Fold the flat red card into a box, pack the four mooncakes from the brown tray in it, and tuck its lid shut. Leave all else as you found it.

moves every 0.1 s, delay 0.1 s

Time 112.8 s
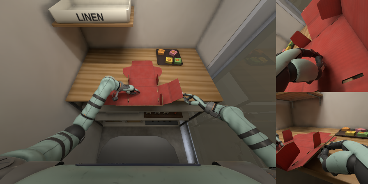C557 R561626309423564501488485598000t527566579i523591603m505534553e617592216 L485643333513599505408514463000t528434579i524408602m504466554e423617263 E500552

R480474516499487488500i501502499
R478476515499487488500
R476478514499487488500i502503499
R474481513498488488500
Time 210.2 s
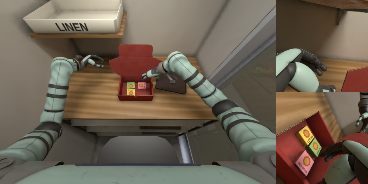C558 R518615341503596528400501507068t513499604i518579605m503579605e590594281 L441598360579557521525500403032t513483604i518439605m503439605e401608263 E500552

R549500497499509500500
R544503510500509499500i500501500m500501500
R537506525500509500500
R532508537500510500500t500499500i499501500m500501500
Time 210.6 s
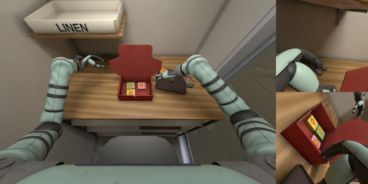C557 R539615341506596527402500520070t512498604i518580605m503580605e602593271 L441598360579557521525500403032t513483604i518439605m503439605e401608263 E500552

R530509543500510499500
R527510544500509499500i500501500m500502500
R511509545501509500500i500501500e476498524
R494508546501510500500t500499500e466497530
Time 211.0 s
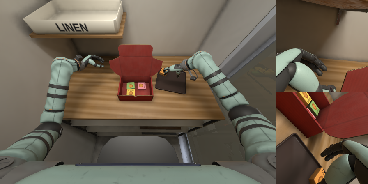C558 R553620359509596525406500534072t512497604i517581605m503581605e599591276 L441598360579557521526500403032t513483604i518439605m503439605e401608263 E500552

R483507547501510499500e459492534
R480506545501509499500
R486504527
R494500508
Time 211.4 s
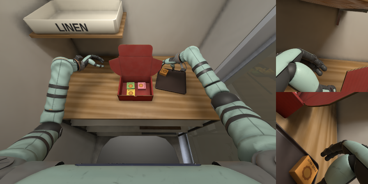C558 R549624379512596523412500547074t512496604i518582605m503582605e583587290 L441598360579557521526500403032t513483604i518439605m503439605e401608263 E500552

hold
hold
R500509498
R499521498
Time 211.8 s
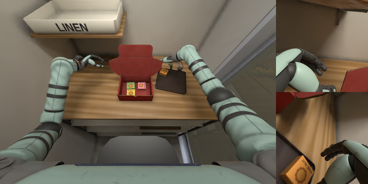C558 R547624381513596524412500548074t512496604i518582605m503582605e581586292 L441598360579557521526500403032t513483604i518439605m503439605e401608263 E500552

R499524498
R500522498
R500513498
hold
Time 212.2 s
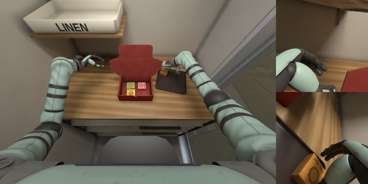C558 R547634381513596524412500548074t512496604i518582605m503582605e578590290 L441598360579557521526500403032t513483604i518439605m503439605e401608263 E500552

hold
Rt500504500i500497500m500497500
Rt500506500i500494500m500494500
Rt500506500
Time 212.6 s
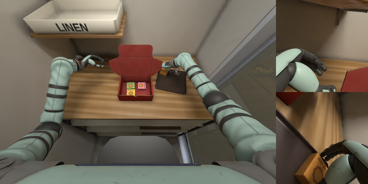C558 R547636381513596524412500548071t512498604i518581605m503581605e578590290 L441598360579557521526500403032t513483604i518439605m503439605e401608263 E500552

Rt500506500i500494500m500495500
Rt500506500i500494500m500495500
Rt500506500i500494500m500495500
Rt500506500i500494500m500495500
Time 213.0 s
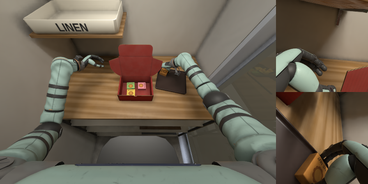C558 R547636381513596524412500548056t513505604i518573605m503574605e578590290 L441598360579557521526500403032t513483604i518439605m503439605e401608263 E500552

Rt500501500i500499500m500495500
Rm500498500
Rt500505500i500497500
Rt500510500i500494500
Rt501514500i500492500m500498500
Rm500497500
Ri500492500m500496500
R500499499
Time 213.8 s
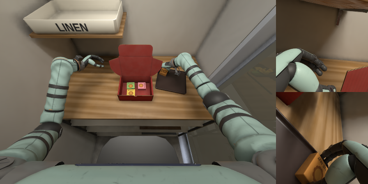C558 R547636381513596524412500548051t513508605i518571605m503572605e578590290 L441598360579557521526500403032t513483604i518439605m503439605e401608263 E500552

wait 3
R501485499
R502472496500499500500
R507471483500497500500
R513477468500495500500
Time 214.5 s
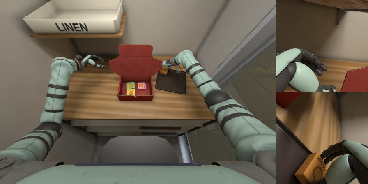C558 R547630381513596524412500547051t513507605i518571605m503571605e580589290 L441598360579557521525500403032t513483604i518439605m503439605e401608263 E500552

R518480458500493500500
R517483454500491500500
R503485454500491501500
R487487456499492501500
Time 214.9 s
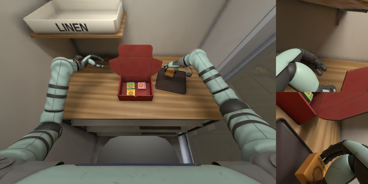C558 R553621365511596526408500538051t513507605i518571605m503571605e595592279 L441598360579557521525500403032t513483604i518439605m503439605e401608263 E500552

R476488457499491500500
R470489457499491500500
R468489459499491500500
R466491463499491500500
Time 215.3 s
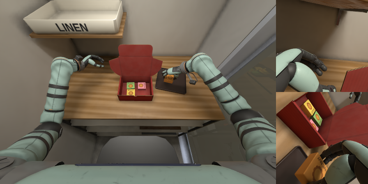C558 R545616346508596528404500526051t513507605i518571605m503571605e602593271 L441598360579557521525500403032t513483604i518439605m503439605e401608263 E500552

R459494473499491501500e487507507
R452498483499491501500
R448499487499492500500
R448499489500492500500
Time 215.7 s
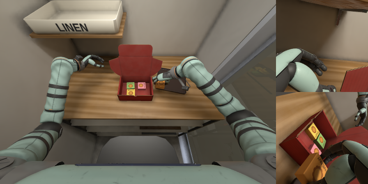C558 R527614334504596528401501513051t513507605i518571605m503571605e597595274 L441598360579557521526500403032t513483604i518439605m503439605e401608263 E500552

R450501493500491501500e466507518
R455503496500492501500e465507516
R472502498500495501500
hold
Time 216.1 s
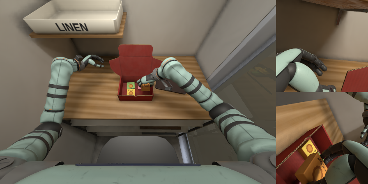C558 R505616331501596528400501501051t513507605i518571605m503571605e584597282 L441598360579557521526500403032t513483604i518439605m503439605e401608263 E500552

hold
hold
hold
hold
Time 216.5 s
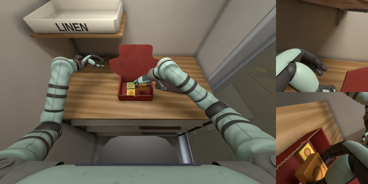C558 R503616331500596528400500500051t513507605i518571605m503571605e582597283 L441598360579557521526500403032t513483604i518439605m503439605e401608263 E500552

Rt500512499m501496499
R501498499
hold
hold
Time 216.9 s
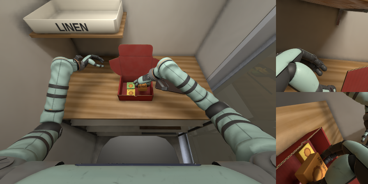C558 R503616331500596528400500500051t513508605i518571605m504571605e582597283 L441598360579557521526500403032t513483604i518439605m503439605e401608263 E500552

hold
R501516499
R500533499
R500537499
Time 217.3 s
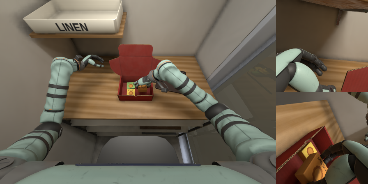C558 R503621331500596527400500500051t513508605i518571605m504571605e582599281 L441598360579557521526500403032t513483604i518439605m503439605e401608263 E500552

R501533499
R501525499
R500516498
R500508498
